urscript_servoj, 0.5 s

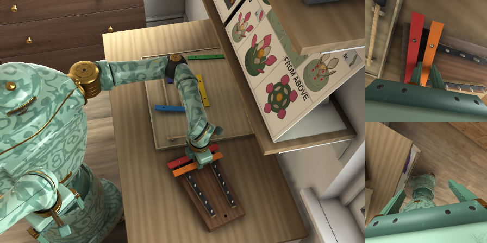R joints 134 38 -87 112 -103 125 -146, 417 -141 290, 0 0 -100, 0 -100 0, 110. L joints 95 58 -82 100 121 -111 140, 526 323 64, 0 0 -100, 89 -46 0, 21. Torso joints 219. Base. Camera 867 -207 1206, -35 46 -82, 79 61 0
servoj([2.3430, 0.6565, -1.5212, 1.9480, -1.7964, 2.1823, -2.5552]) # right
rq_move(0) # right
servoj([1.6507, 1.0204, -1.4366, 1.7524, 2.1145, -1.9298, 2.4406]) # left
rq_move(206) # left
set_torso([0.219])
set_base([0.000, 0.000, 0.0000])

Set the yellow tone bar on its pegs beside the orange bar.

servoj([1.6474, 1.0221, -1.4363, 1.7525, 2.1111, -1.9268, 2.4374]) # left
rq_move(171) # left
set_base([0.000, 0.000, -0.0003])
